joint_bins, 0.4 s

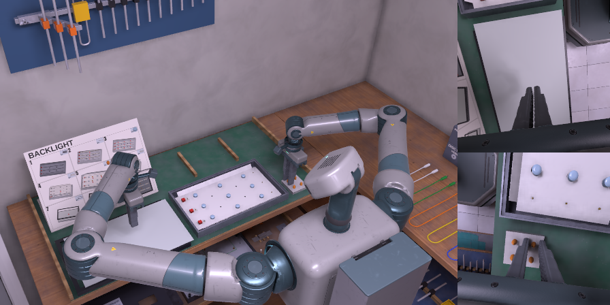R joints 95 49 -104 107 -90 79 -33, 583 -282 35, 0 0 -100, 100 1 0, 21. L joints 97 57 -92 102 -86 92 -45, 597 366 128, 0 0 -100, -100 -1 0, 4. Torso joints 648. Base. Camera -538 704 1393, 65 -41 -64, -51 -86 2

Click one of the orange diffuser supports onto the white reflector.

128 128 128 128 128 128 128 0 128 128 128 128 128 128 128 14 128 128 128 128
